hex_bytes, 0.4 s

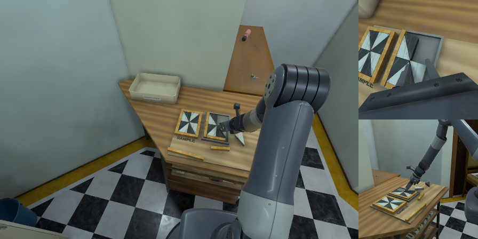R 241 692 557, -20 79 57, 95 0 33, 39. Base. Camera 750, 0 76 65, 100 0 0

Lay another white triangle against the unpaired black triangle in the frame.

7DD7EB8268117FE7E98D4800800800
